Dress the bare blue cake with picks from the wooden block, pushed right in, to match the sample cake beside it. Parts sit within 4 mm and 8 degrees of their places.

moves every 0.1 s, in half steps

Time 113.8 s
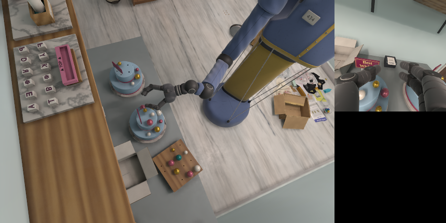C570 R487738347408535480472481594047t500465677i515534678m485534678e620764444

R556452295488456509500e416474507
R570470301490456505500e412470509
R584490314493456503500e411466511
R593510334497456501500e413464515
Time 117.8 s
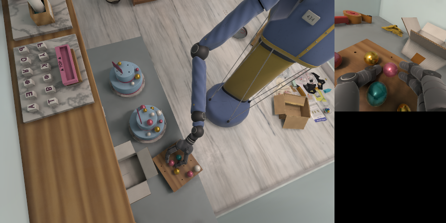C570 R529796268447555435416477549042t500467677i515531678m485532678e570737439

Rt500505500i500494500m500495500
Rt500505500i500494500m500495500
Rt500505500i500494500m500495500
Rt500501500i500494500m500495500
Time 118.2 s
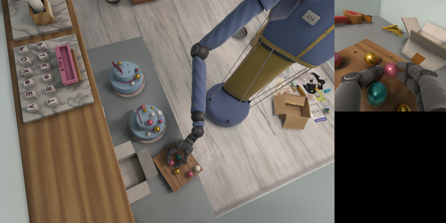C570 R529796268447555435416477549033t500471677i515526679m485527678e570737439

Rt500507498i500495498m500496499
Rt500520493i500486495m500487496
Rt500531486i500478491m500479492
Rt500533485i500475490m500476491
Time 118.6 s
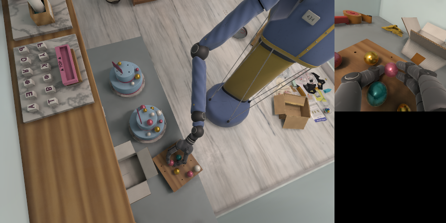C570 R529796268447555435416477549026t500476675i515524678m485525678e570737439

R503492499t500532485i500474489m500474490
R502474501t500530486i500474490
R502454501e486490503
R503436502e482486506
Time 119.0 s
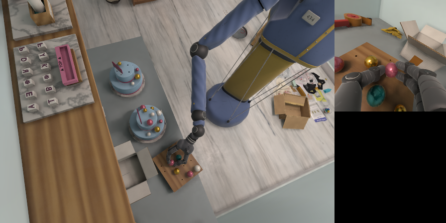C570 R529790268447554435416477549024t500477675i515522677m485524678e568736440

R501426506e482488510
R502426520497496501500e478490531
R500428538493490500500e472490558
R495428565489484503500e464484593
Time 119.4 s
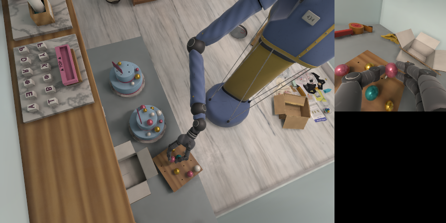C570 R529777272449553432415478547023t500477675i515522677m485524678e563733448

R493424585486480503500e457478619
R489426601485478502500e454466636
R486430607483476501500e455456642
R484436610485474502500e456442644
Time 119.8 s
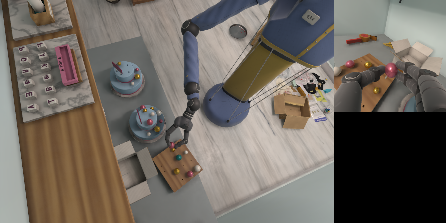C570 R526760294461543419408481534023t500477675i515522677m485524678e553727474

R483442612486474501500e458430641
R475446614486474501500e460418637
R468450614486474501500e463408632
R460458614488474500500
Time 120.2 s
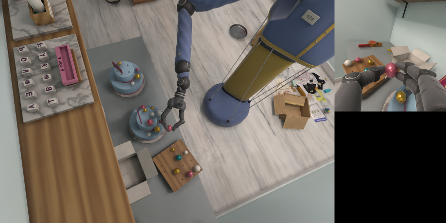C570 R521751315474536410404483521023t500477675i515522677m485524678e545710503

R454462613488474500500
R445468612489474498500
R439472611491476499500
R433478609493478500500e486408569
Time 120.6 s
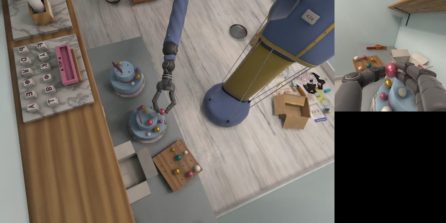C570 R508743341492529405401484504023t500477675i515522677m485524678e540690524

R432482606493478500500e489414556
R427484603496480500500
R426488602497482498500
R426488602498484499500
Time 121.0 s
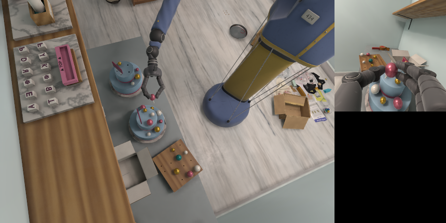C570 R492741362505526404402485490023t500477675i515522677m485524678e538673535

R426490605500486500500
R429488604502488501500t500529487m500474489
R432490604502488501500
R432490604503490502500
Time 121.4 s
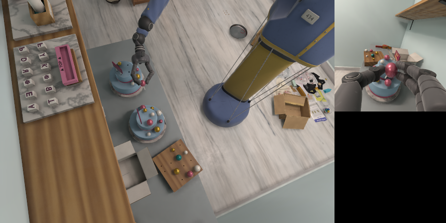C570 R479739381513527405403484482023t500477675i515522677m485524677e538662540

R432490606505492503500
R437490607508494502500
R440490609508496502500
R442492610510496504500
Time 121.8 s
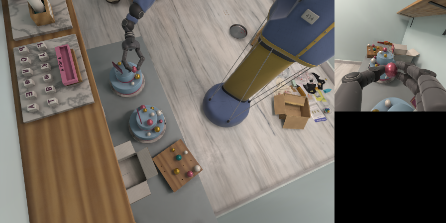C570 R464738404517532407404484477023t500477675i515522677m485524677e537652543

R442494610509498505500
R437496609510500506500
R439500603511500505500
R446500584511500505500
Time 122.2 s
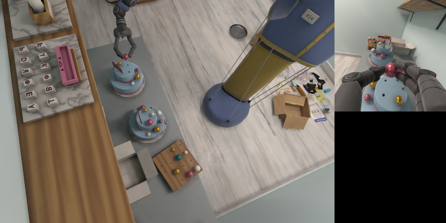C570 R450738426517539409405482475023t500477675i515522677m485524677e537646544

R458504561509502505500
R464506551507502504500
R466506547507500504500
R471508539507500504500
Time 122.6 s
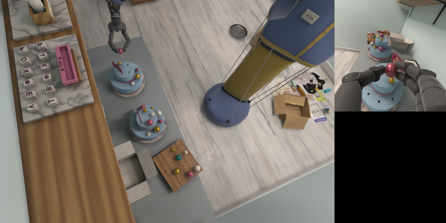C570 R440741438515543411405481474023t500477675i515522677m485524677e536648541

R476512528507502504500
R478514524505502503500
R479512522505502503500
R480520518505500503500
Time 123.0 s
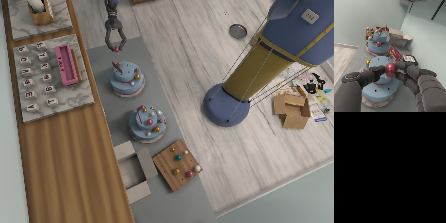C570 R432745444514547413406479474023t500477675i515522677m485524677e534652536

R480532509507500504500
R477540503507502504500
R478552494509502505500
R483564482509502505500
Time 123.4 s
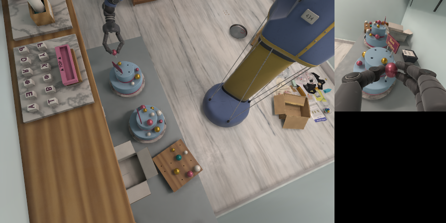C570 R427753444512551415406478474023t500477675i515522677m485524677e530657526

R488562474509502505500
R494550475
R501530484
hold
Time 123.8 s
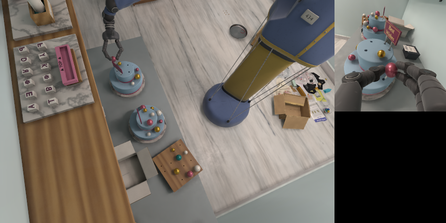C570 R424765439511554417406477473023t500477675i515522677m485524677e527664515

hold
hold
hold
R511514493499500506500
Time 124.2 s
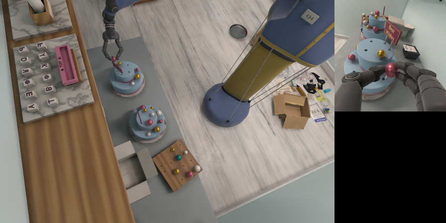C570 R424765439510554417406477473023t500477675i515522677m485524677e527664515

R516530489496500510500
R516530493496500507500
R510518499
R507512500
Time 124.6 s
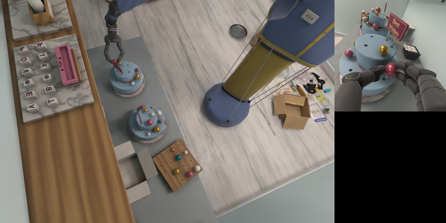C570 R425771437508553415408472474023t500477675i515522677m485524677e529668516

R507514500
R507512500
R508512502e499520476
R508522502e497526470
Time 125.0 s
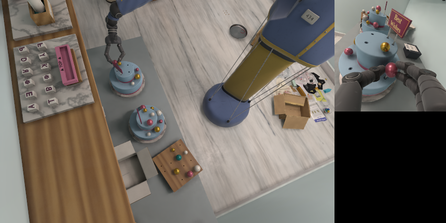C570 R426773437508552415408472474023t500477675i515522677m485524677e529670515

R508534502e497536456
R504540500t500527488m500474489
R506542499
R506538499
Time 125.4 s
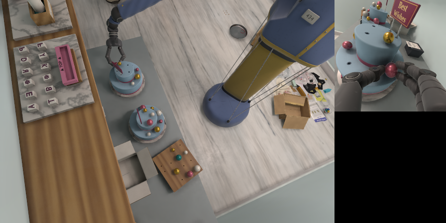C570 R426780437508552415408472474023t500477675i515522677m485523677e529675509

R506530501502502501500
R506516501
Rt500529486m500477491
R506500501
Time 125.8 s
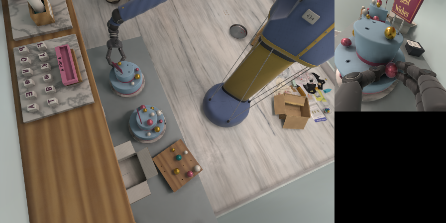C570 R426783437508552415407472474023t500478675i515522677m485524677e529678506

R506494501
R504492500
hold
hold
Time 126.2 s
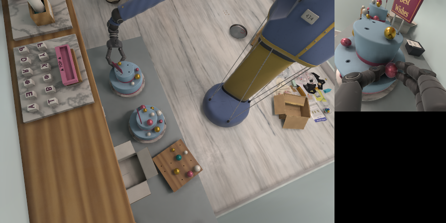C570 R426783437508553415407472474023t500477675i515522677m485523677e529677509

R505496503t500515494i500488496m500488496
R505498503t500499500i500499500m500499500
Rt500499500i500501500m500501500
R507496504t500498500i500502500m500502500
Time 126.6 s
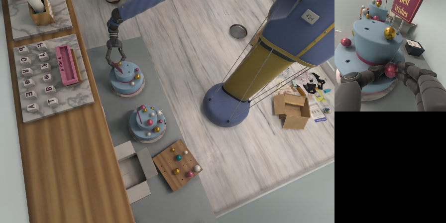C570 R426783437508553415407472474028t500475675i515524678m485526678e529677508

R507482511t500497500i500503500m500503500
R505460522502500501500t500493501i500509500m500507500
R512432531502496508500t500491501i500509500m500508500
R522414530503490514500t500494501m500505500
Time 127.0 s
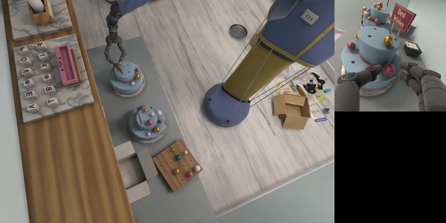C570 R426774442507554416409469472044t500466676i515532678m485533678e530671517

R535396519505484519500i500502500
R544386501504480524500
R553388483505478526500
R556392466504476528500
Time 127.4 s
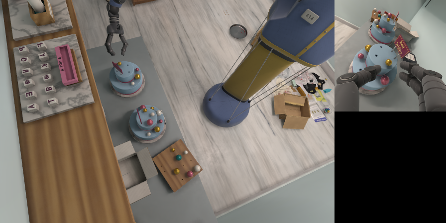C570 R434751440508558419421455459046t500465677i515534678m485534678e533650535

R559396454506474529500
R561400446504472531500
R565408437506472532500
R567418429507470530500
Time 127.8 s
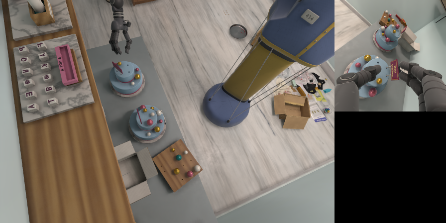C570 R445734431509563423439442446046t500465677i515533678m485534678e537635544

R569430418507468530500
R569444411507466530500
R570462405506466532500
R571476400507466530500
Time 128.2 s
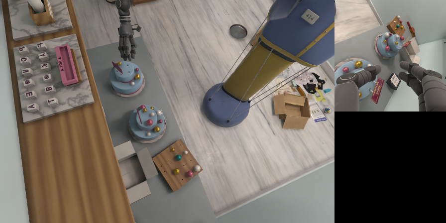C570 R461722410511570429472434430046t500465677i515533678m485534678e536634544

R570490397507466530500
R568500396507464530500
R569508399507464528500e469540439
R568508401507464528500e467542431
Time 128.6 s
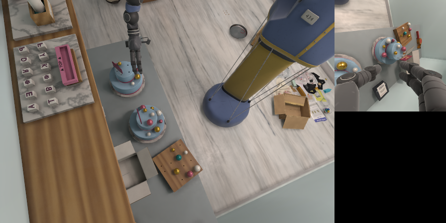C570 R474723391512576436503435424046t500465677i515533678m485534678e532641535

R574506395507460530500e465544420
R577510394508460529500e469540417
R568510413508466526500
R570510421507468523500
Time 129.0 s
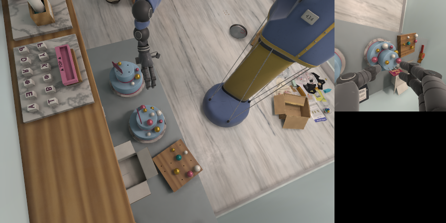C570 R489726369512582443538443427046t500465677i515533678m485534678e526649519

R564522427508468521500
R559536423508466521500
R553548413508464521500
R553554406508462521500
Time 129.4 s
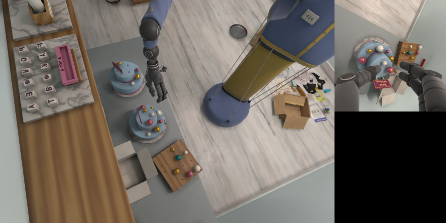C570 R500733355513586450560453435046t500465677i515533678m485534678e522656501

R552558403508460521500
R550558407508460521500
R550558407508462521500e496528380
R549558405508462521500e500522373
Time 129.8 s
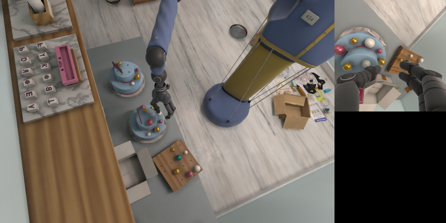C570 R512748332513591460585469457046t500465677i515533678m485534678e520664477

R546560406509464520500
R546562406508464517500
R544564405508466517500
R543566407509466515500
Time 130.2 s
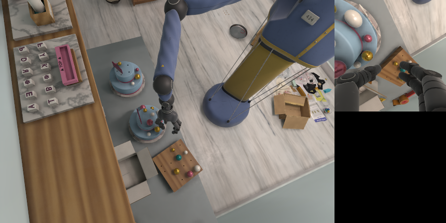C570 R520761315511594468595481477046t500465677i515533678m485534678e523669450

R541570410508468514500
R537570413506470513500
R529564426505476510500
R521558440505480510500
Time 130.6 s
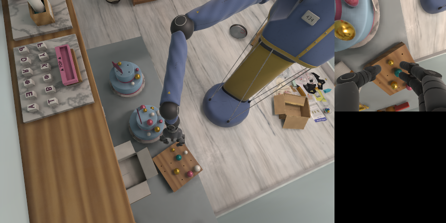C570 R527776297510596476599489499046t500465677i515533678m485534678e531673424

R513548459503488507500
R508534472
R503516488499500502500
R504502498
